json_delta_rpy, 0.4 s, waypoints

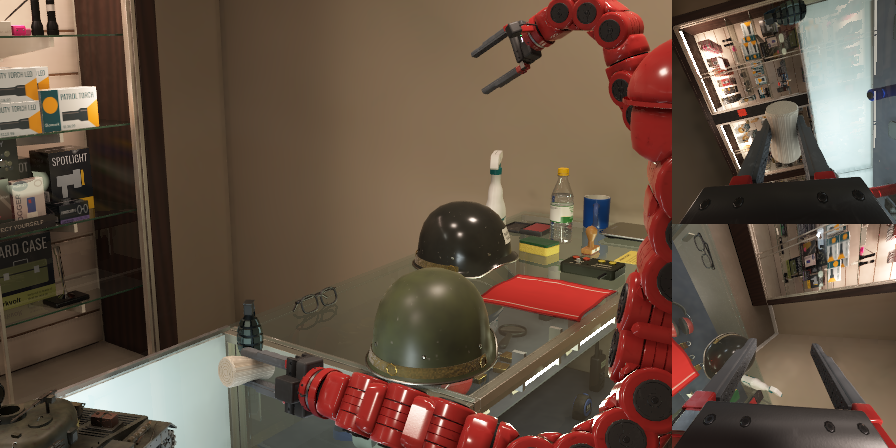R 732 -424 1486, 86 -7 -51, 47 -28 84, 80. L 679 369 1080, 100 -5 -3, -2 13 -99, 33. Camera -172 1182 1577, 62 -75 -23, -77 -63 -2

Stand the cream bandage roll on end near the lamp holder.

{"right": {"position": {"x": 0.0, "y": 0.1, "z": 0.1}, "rotation": {"roll": 0.0, "pitch": 0.0, "yaw": 0.1}}, "left": {"position": {"x": -55.3, "y": 33.0, "z": 1.4}, "rotation": {"roll": 35.3, "pitch": -3.0, "yaw": -0.1}, "grip": 0.39}}
